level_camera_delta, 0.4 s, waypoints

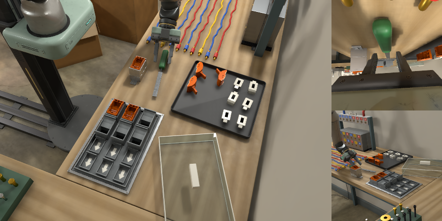R 1 775 786, -14 65 -75, 98 0 -18, 45. Base. Camera 814, 1 82 57, 100 -2 0

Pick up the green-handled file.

R500521500500500500500
